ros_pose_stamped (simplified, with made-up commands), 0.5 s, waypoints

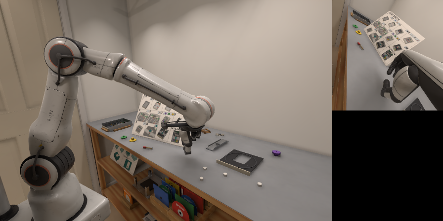R 497 -277 64, 18 13 -97, 79 57 22, 8, tips 24 45 155, 25 88 157, 8 61 105, -14 57 94, -30 56 84. Base. Camera -138 -609 419, 81 54 -23, 54 -84 -7
pose: {position: {x: 0.4966, y: -0.2772, z: 0.0640}, orientation: {x: 0.455, y: 0.883, z: 0.099, w: 0.052}}
gripper: {position: 0.0081}
thumb: {thumb_x: 0.0242, thumb_y: 0.0453, thumb_z: 0.1551}
index: {index_x: 0.0254, index_y: 0.0883, index_z: 0.1573}
middle: {middle_x: 0.0077, middle_y: 0.0611, middle_z: 0.1053}
ring: {ring_x: -0.0138, ring_y: 0.0568, ring_z: 0.0940}
little: {little_x: -0.0303, little_y: 0.0556, little_z: 0.0845}
base: {forward: 0.0000, left: 0.0000, turn_left: 0.000}

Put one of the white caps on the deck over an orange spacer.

pose: {position: {x: 0.4682, y: -0.3824, z: 0.0307}, orientation: {x: 0.397, y: 0.910, z: 0.106, w: 0.046}}
gripper: {position: 0.0080}
thumb: {thumb_x: 0.0241, thumb_y: 0.0451, thumb_z: 0.1553}
index: {index_x: 0.0252, index_y: 0.0881, index_z: 0.1571}
middle: {middle_x: 0.0084, middle_y: 0.0615, middle_z: 0.1058}
ring: {ring_x: -0.0138, ring_y: 0.0573, ring_z: 0.0940}
little: {little_x: -0.0299, little_y: 0.0555, little_z: 0.0848}
base: {forward: 0.0000, left: 0.0001, turn_left: 0.000}
